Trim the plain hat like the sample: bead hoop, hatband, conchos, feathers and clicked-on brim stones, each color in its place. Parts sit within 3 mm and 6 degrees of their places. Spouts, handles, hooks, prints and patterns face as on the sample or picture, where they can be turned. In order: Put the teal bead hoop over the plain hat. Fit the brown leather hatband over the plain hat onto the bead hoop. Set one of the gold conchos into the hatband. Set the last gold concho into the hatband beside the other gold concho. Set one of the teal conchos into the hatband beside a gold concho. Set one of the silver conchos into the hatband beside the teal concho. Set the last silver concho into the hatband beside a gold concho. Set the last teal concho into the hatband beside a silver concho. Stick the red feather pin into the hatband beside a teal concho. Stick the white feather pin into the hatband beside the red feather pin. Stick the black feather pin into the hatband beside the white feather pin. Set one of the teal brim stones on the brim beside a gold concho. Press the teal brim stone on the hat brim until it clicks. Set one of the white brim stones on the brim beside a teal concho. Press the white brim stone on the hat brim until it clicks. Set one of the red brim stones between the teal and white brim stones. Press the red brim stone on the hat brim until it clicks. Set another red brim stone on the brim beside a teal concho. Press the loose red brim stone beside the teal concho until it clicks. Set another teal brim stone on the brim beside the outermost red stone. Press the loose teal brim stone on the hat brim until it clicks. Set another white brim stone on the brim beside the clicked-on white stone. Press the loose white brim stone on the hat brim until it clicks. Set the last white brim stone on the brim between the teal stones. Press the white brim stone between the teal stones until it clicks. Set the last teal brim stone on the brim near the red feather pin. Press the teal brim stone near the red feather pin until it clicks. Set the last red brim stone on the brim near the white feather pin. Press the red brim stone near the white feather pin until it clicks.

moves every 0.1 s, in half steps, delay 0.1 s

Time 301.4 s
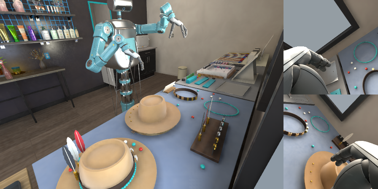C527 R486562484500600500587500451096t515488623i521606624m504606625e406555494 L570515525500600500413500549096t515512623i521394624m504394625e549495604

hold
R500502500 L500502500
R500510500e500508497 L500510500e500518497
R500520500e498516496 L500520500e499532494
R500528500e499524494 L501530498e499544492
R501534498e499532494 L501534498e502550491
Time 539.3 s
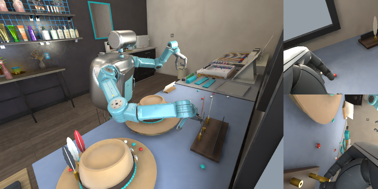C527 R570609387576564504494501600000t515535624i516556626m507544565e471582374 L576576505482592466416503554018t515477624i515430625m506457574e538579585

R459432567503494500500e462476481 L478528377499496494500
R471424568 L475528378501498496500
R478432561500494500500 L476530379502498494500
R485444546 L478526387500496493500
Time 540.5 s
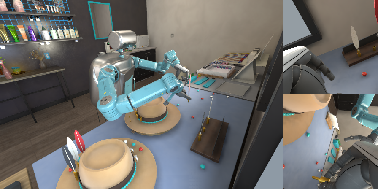C527 R560588407576564508489500599001t515535624i516556626m507545564e462575369 L566587457490594468414509551018t515477624i515430625m506457574e543582548

R500500500
L502500501
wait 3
B498500497
B494502487
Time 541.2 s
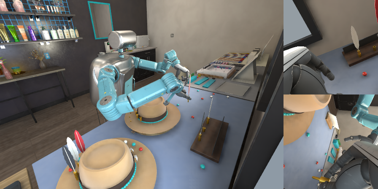C527 R560588407576564508489500599001t515535624i516556626m507545564e462575369 L567587458490594467414509551018t515477624i515430625m506457574e543582548

B488504473
Rt503514495m500500499 B481506459
B476507447
B472508439
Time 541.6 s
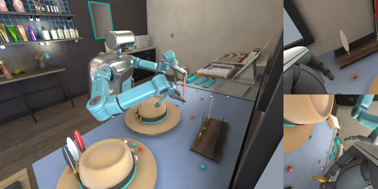C527 R548588400577564502497500600001t515535624i516556626m507545564e447575369 L558587450488594468418508557018t515477624i515430625m506457574e541582542

B469510433
L500500500 B468511430
B468511430
B469510433
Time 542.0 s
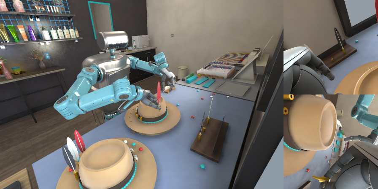C527 R512588386576564487517500598000t516535624i516556626m507545563e407575377 L532587433482594472432509573018t515477624i515430625m506457574e535582526

B472509438
B476508447
B481506458
B487504471
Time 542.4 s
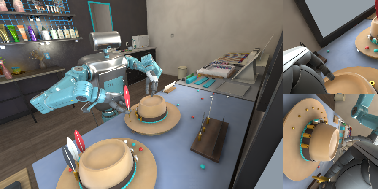C527 R476588380572564472536500593000t516535624i516556626m507545563e372575391 L505587422477594476447509584018t515477624i515430625m506457574e525582513

B494502485
hold
hold
hold
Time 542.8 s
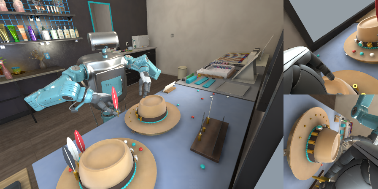C527 R466588379570564468541500591000t516535624i516556626m507545563e362575396 L497587420475594477452509587018t515477624i515430625m506457574e523582510

hold
hold
hold
R503504515
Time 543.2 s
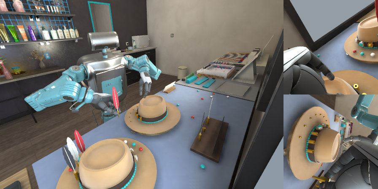C527 R466588379570564468541500591000t516535624i516556626m507545563e362575396 L497587420475594477452509587018t515477624i515430625m506457574e523582510

R506510532500498500500
R511518551500496500500
R517524571500494500500
R521530591500492500500t501513496
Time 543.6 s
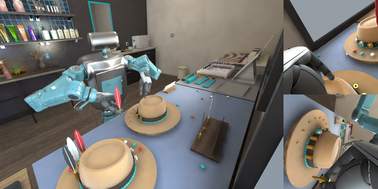C527 R468591387570564470540500592000t516535624i516556626m507545563e361576397 L497587420475594477452509587018t515477624i515430625m506457574e523582510

R523534605500492500500
R525536609500492500500
R524536607500490500500e522514497
R529532590501492498500e532514497
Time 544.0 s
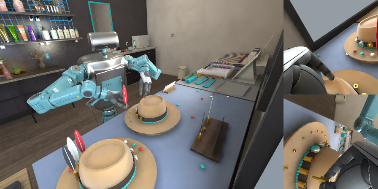C527 R473598410572564473534501594001t515535624i516556626m507545563e363579397 L497587420475594477452509587018t515477624i515430625m506457574e523582510

R533526565501494498500
R533520535
R530514507
R518506496
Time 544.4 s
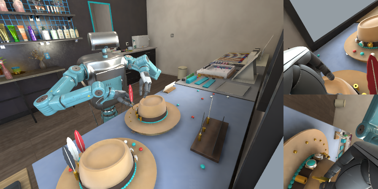C527 R480603421573564476531500595001t515535624i516556626m507545563e370583396 L497587420475594477452509587018t515477624i515430625m506457574e523582510

hold
hold
R504504495504502501500
R507508490508504499500
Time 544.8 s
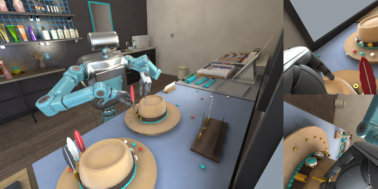C527 R482604421573564476531500595001t515535624i516556626m507545563e372584396 L497587420475594477452509587018t515477624i515430625m506457574e523582510

R507512490508506499500
R506514492507504498500
R505514496504502498500
R503512500
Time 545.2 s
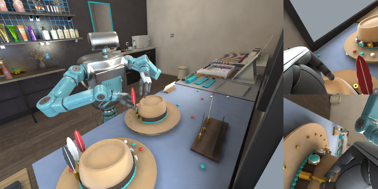C527 R483607419573565478534494594001t515535624i516556626m507545563e372585397 L497587420475594477452509587018t515477624i515430625m506457574e523582510

R500512500
R500512500
hold
hold
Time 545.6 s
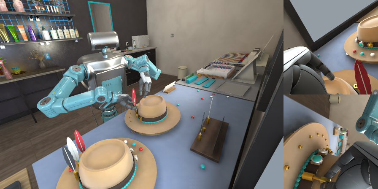C527 R483608419574564478534493594000t514535624i516556626m507545563e372587397 L497587420475594477452509587018t515477624i515430625m506457574e523582510

hold
R498498499
R498490499
R497484500t504514495
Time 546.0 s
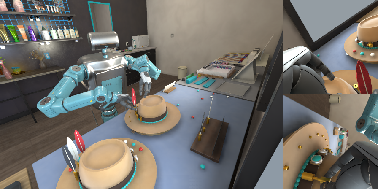C527 R483608419573564478534494594000t514535624i516556626m507545563e372586397 L497587420475594477452509587018t515477624i515430625m506457574e523582510

R496478502
R489480504
R484486505
R488492503
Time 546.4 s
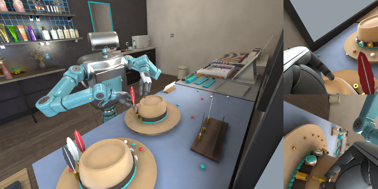C527 R482604420573564478534494594000t515535624i516556626m507545563e372585397 L497587420475594477452509587018t515477624i515430625m506457574e523582510

R493498502
hold
hold
R505504496498494499500
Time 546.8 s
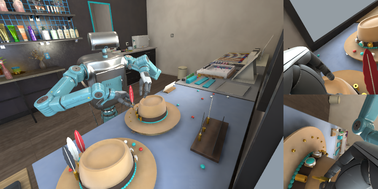C527 R480603420573564478534494594000t516535624i516556626m507545563e370584397 L497587420475594477452509587018t515477624i515430625m506457574e523582510

R510510493498486499500
R513514492500484497500
R513514492500484497500t501513496
R508514496500490497500
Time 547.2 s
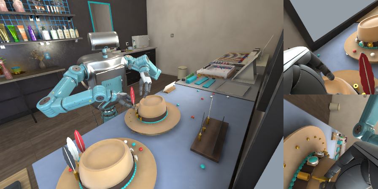C527 R482605419576563484525494597000t516535624i516556626m507545563e372586397 L497587420475594477452509587018t515477624i515430625m506457574e523582510

R503514500
R500514500500498500500
R500514500e498498499
hold
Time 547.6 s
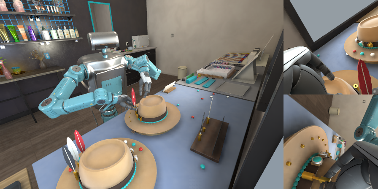C527 R483608419577562487521494598000t514535624i516556626m507545563e373588398 L497587420475594477452509587018t515477624i515430625m506457574e523582510

hold
hold
R500498497t504513496
R498490499
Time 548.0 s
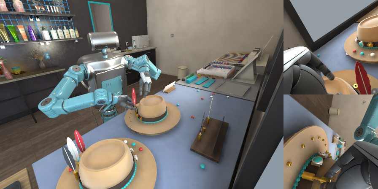C527 R483608419577562487521494598000t514535624i516556626m507545563e373587397 L497587420475594477452509587018t515477624i515430625m506457574e523582510

R498482499
R494478501
R488480503
R484486505
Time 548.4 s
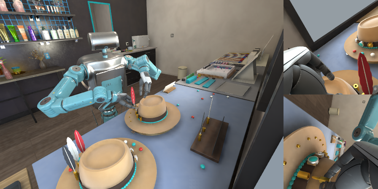C527 R482605419577563487521494598001t515535624i516556626m507545563e373586397 L497587420475594477452509587018t515477624i515430625m506457574e523582510

R489492504
R496498502
hold
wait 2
R507506500499494502500
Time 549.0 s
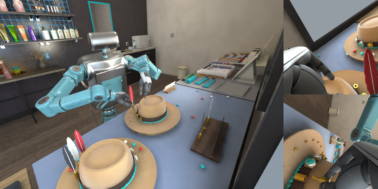C527 R480603420577563487521494597001t515535624i516556626m507545563e371585397 L497587420475594477452509587018t515477624i515430625m506457574e523582510

R514510498498488503500
R520514497496486505500
R518514499495486504500
R513516500496490502500
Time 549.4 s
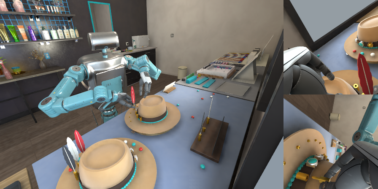C527 R483605419576564491515496599001t515535624i516556626m507545563e376586397 L497587420475594477452509587018t515477624i515430625m506457574e523582510

R504514501
R500514500
R500514500
hold
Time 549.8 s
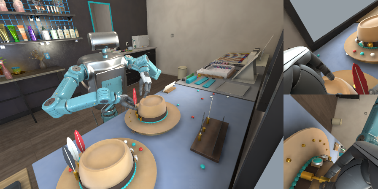C527 R484608419576565494510497599001t515535624i516556626m507545563e378588397 L497587420475594477452509587018t515477624i515430625m506457574e523582510

hold
hold
R500508500
R502514501
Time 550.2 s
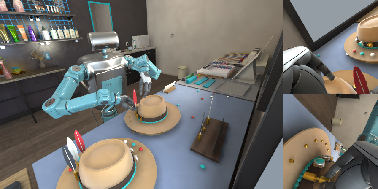C527 R485609419576565494510497599001t515535624i516556626m507545563e378588397 L497587420475594477452509587018t515477624i515430625m506457574e523582510

R500516503
R500512503
R502508501
hold
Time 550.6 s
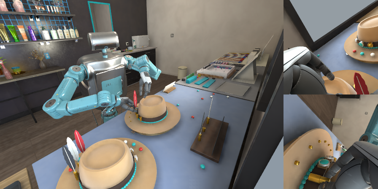C527 R485612420576564494511497599001t515535624i516556626m507545563e378590398 L497587420475594477452509587018t515477624i515430625m506457574e523582510

hold
Rt502510497i502490497
Rt501504499i501497499
Rt500499500i500501500
Rt500499500
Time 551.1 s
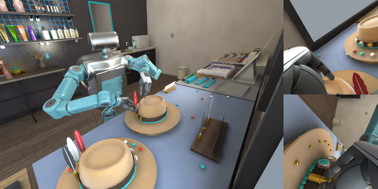C527 R485612420576564494511497599002t515534624i516556626m507545563e378590398 L497587420475594477452509587018t515477624i515430625m506457574e523582510

Rt500498500i499502500
Rt500498500i499502500
Rt500495500i499507500m500500502
Ri499508499
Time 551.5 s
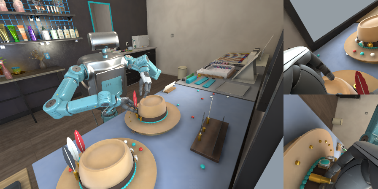C527 R485613420576565494510497599005t515531624i516558626m507545563e378590398 L497587420475594477452509587018t515477624i515430625m506457574e523582510

Rt500499500i499507499m500499507
Ri500502500m500499504
R497498500i500499500m500498505
R492492501m500499504
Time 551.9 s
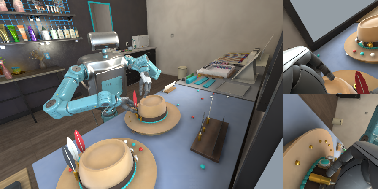C527 R485613420576565494510497599010t515529624i515566625m507544569e378590398 L497587420475594477452509587018t515477624i515430625m506457574e523582510

R482484501
R472474501i500499500
R466470502m499501502
R468474503
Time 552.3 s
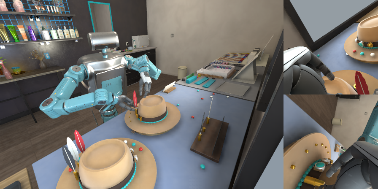C527 R480608420576564493511498599009t515529624i515564625m507543572e375588397 L497587420475594477452509587018t515477624i515430625m506457574e523582510

R478480503
R489490502
hold
Rm500500501
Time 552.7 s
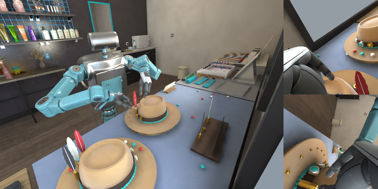C527 R476605420576565493511498599009t515529624i515564625m506543574e370586397 L497587420475594477452509587018t515477624i515430625m506457574e523582510

hold
R500498500t501498500i500503500 L502498501
R496490502499502502500 L509496512
R492478504495506504500t500498500e492476494 L520492523
R488460509489510504500 L537488541500502503500
R484446511485514506500 L550484556501502506500
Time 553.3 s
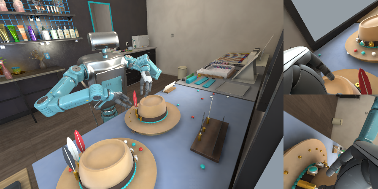C527 R475603421575565491512499599012t515527624i515566625m506543575e370584396 L499586422475594477452509587018t515477624i515430625m506457574e524582512

R479430514483518509500 L561478572501502506500
R475418516479522511500 L571474582502502504500
R471412518478524513500 L576474585502502504500
R474414518479526514500 L574474584502502507500
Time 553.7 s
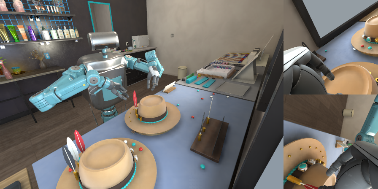C527 R471589423569567473525513596013t515527624i515566625m506543575e370573394 L512582436472593478453507588018t515477624i515430625m506457574e531583525

R478428513483522512500 L564478574
R483442509487518510500 L554480561502502504500
R487458508491512508500 L539486542
R494472505495508506500 L525492527502502501500
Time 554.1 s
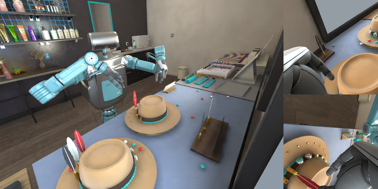C527 R465573425557568454538528588013t515527624i515566625m506543575e377562393 L526577452468592479453504588018t515477624i515430625m506457574e536582538

R498488503 L512496514
hold
hold
hold
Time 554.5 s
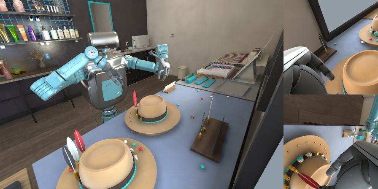C527 R464569426553569450540531586013t515527624i515566625m506543575e380558393 L529575456467592480454504589018t515477624i515430625m506457574e537581541

B501502501
B504508502
B507516504
B511524506
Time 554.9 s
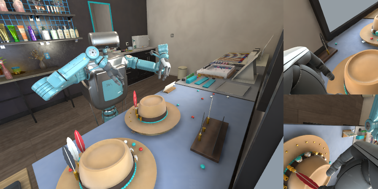C527 R467569427553569451540531586013t515527624i515566625m506543575e381558393 L531575457468592480454504589018t515477624i515430625m506457574e539581542

B514532509
B517539511
B520546512
B523551513
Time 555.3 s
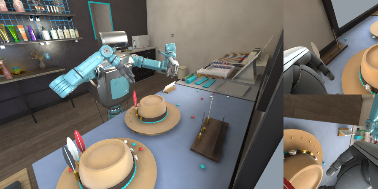C527 R485569435555569452537531587013t515527624i515566625m506543575e399559398 L549575467468592479451504587018t515477624i515430625m506457574e552581551

B524555514
B525558515
B526560516
B527561516
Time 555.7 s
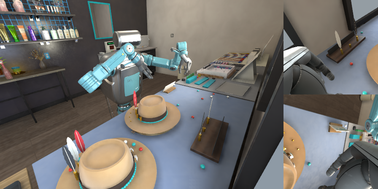C527 R515569450557569455533531589013t515527624i515566625m506543575e429559409 L577575485469592477447504585018t515477624i515430625m506457574e576581568

B527561516
B526560516
B524558516
B523554514
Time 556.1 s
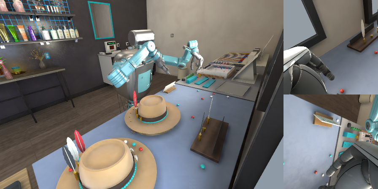C527 R547569467559569458529531591013t515527624i515566625m506543575e463559422 L607576505470592476443503582018t515477624i515430625m506457574e601581589

B522549513
B519544512
B516537510
R497498500 B513530508
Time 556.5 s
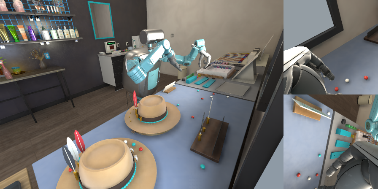C527 R571570482561569460525531592013t515527624i515566625m506543575e490558434 L630576523471592474440503580018t515477624i515430625m506457574e621581606

L497500498500500500500 B510523506
B507515504
hold
hold
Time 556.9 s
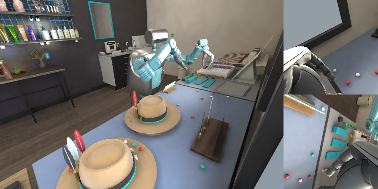C527 R581569489561569461523532592013t515527624i515566625m506543575e503558440 L639576530471592474439504579018t515477624i515430625m506457574e630581615

L497498498
hold
hold
hold
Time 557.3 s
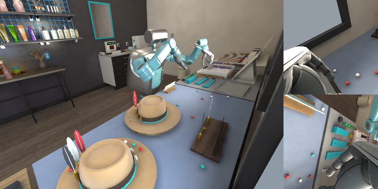C527 R580569488561569461523531592013t515527624i515566625m506543575e503558440 L638576530472592474439503579018t515477624i515430625m506457574e630581615

hold
R502504491500506500500 L506496512
R503510482501514498500 L516494525
R507518470504524498500 L526490542500502503500
R510524460505532496500 L535486557
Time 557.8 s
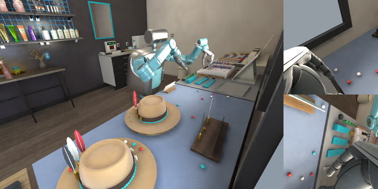C527 R580570486560569458528531591013t515527624i515566625m506543575e502559440 L640575532472592474439504579018t515477624i515430625m506457574e630581617

R516530447504542495500 L545480572499502504500
R516534437505548494500 L549478580501502506500
R516538432505552494500 L545480577501502506500
R518540431505554494500 L537482563500502503500
